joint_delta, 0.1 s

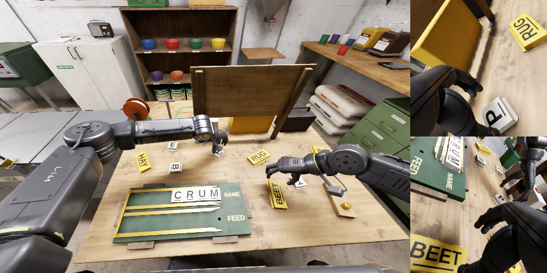R joints 107 95 -123 131 98 -46 -34, 355 -279 75, 0 0 -100, 48 88 0, 56, tips 13 5 104, 20 74 105, 5 74 105, -8 34 55, -18 33 50. L joints 81 17 -96 92 58 -52 40, 525 -80 56, 0 0 -100, -70 71 1, 56, tips 13 -5 104, 20 -74 105, 6 -74 105, -9 -34 56, -18 -33 50. Torso joints 689. Base. Camera 133 -5 540, 69 -2 -72, -3 -100 0

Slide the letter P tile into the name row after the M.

R512590506518344507743499t500500500i500500500m500500500r500500500l500500500 L500500500501497500502501t500500500i500500500m500499500l500500500 T499 B500500500
